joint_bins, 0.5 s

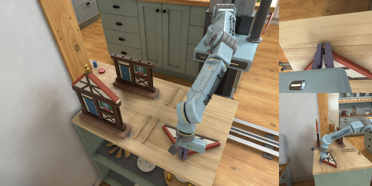R joints -16 82 -35 38 -120 -56 -2, 833 87 14, 34 4 -94, 12 -99 0, 7. Torso joints 474. Base. Camera 1226 212 716, -60 -44 -67, -52 85 -9

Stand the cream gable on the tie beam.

120 103 128 162 130 132 113 17 128 128 128 128
